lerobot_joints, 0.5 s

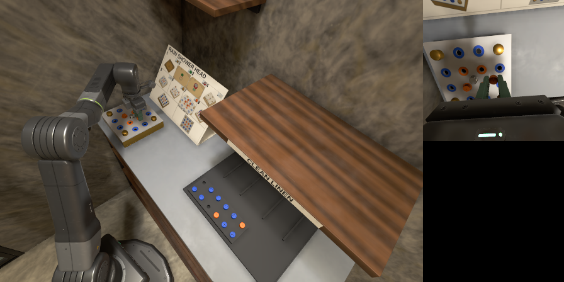R joints -40 41 53 0 87 50, 560 338 95, 0 0 -100, -16 -99 0, 19. Torso joints 290. Base. Camera 216 -278 803, 52 32 -79, 63 -77 10
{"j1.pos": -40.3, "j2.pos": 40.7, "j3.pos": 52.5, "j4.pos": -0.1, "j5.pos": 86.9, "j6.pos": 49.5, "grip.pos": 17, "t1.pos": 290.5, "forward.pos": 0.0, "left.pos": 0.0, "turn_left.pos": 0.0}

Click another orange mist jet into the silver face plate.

{"j1.pos": -44.0, "j2.pos": 50.8, "j3.pos": 37.0, "j4.pos": 0.1, "j5.pos": 91.9, "j6.pos": 53.2, "grip.pos": 0, "t1.pos": 290.5, "forward.pos": 0.0, "left.pos": 0.0, "turn_left.pos": 0.0}
